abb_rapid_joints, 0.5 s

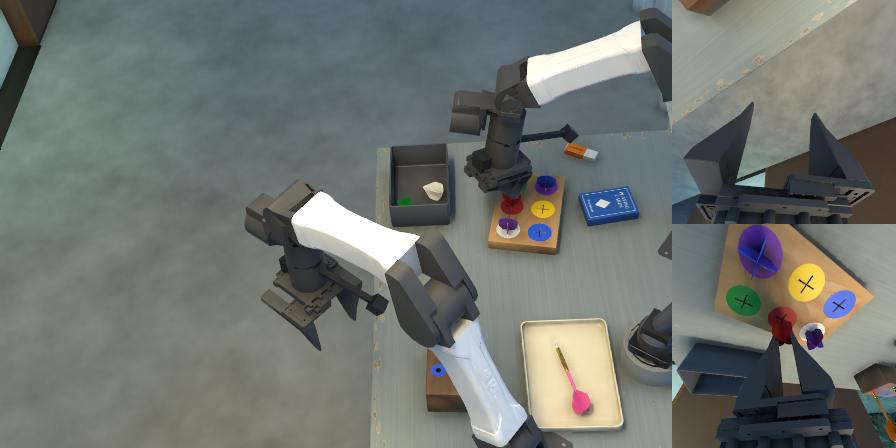R joints 29 14 101 58 83 -37, 352 -146 65, 6 17 -98, -92 40 1, 18. L joints 2 26 72 83 93 -3, 399 299 128, -1 6 -100, 10 99 6, 75. Camera -246 841 1323, 49 -45 -75, -77 -62 -13
T_ROB_R: MoveAbsJ [29.0,13.9,100.7,57.5,83.3,-37.2], vmax, fine, tool0;
T_ROB_R: g_MoveTo 17.5;
T_ROB_L: MoveAbsJ [2.3,25.6,71.8,83.1,93.4,-3.3], vmax, fine, tool0;
T_ROB_L: g_MoveTo 75.0;

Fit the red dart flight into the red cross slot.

T_ROB_R: MoveAbsJ [29.0,13.8,101.4,56.7,83.3,-37.6], vmax, fine, tool0;
T_ROB_R: g_MoveTo 16.0;
